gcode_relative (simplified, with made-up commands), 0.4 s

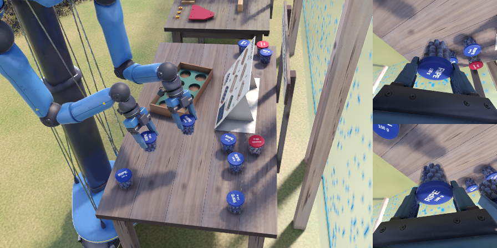R 445 62 237, 41 11 -90, -28 96 -1, 64. L 484 229 239, 42 -1 -91, 2 100 0, 64. Base. Camera 1321 -445 1304, -55 44 -71, 67 74 -7

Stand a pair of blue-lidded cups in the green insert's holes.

T1 G91 G1 X-38.3 Y4.1 Z19.3 A0.1 B0.3 C-1.2 S60.2
T2 G91 G1 X-32.8 Y7.2 Z19.5 A0.0 B-0.2 C1.1 S60.5
